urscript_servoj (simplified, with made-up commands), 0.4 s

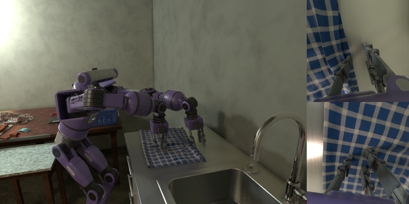R joints 132 65 -102 96 -74 74 -67, 625 -129 933, 0 0 -100, 85 52 0, 31. L joints 124 21 -77 26 80 -85 -26, 823 2 938, 20 12 -97, 83 51 23, 38. Torso joints 364. Camera 943 -1040 1463, -35 90 -26, 94 35 -2
right: servoj([2.3082, 1.1343, -1.7769, 1.6684, -1.2924, 1.2955, -1.1719])
right: rq_move(193)
left: servoj([2.1573, 0.3679, -1.3471, 0.4525, 1.4020, -1.4770, -0.4552])
left: rq_move(179)
set_torso([0.364])

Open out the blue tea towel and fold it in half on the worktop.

right: servoj([2.3062, 1.1578, -1.7797, 1.7026, -1.2997, 1.2923, -1.1621])
left: servoj([2.1552, 0.3628, -1.3482, 0.4420, 1.4003, -1.4724, -0.4595])
left: rq_move(178)
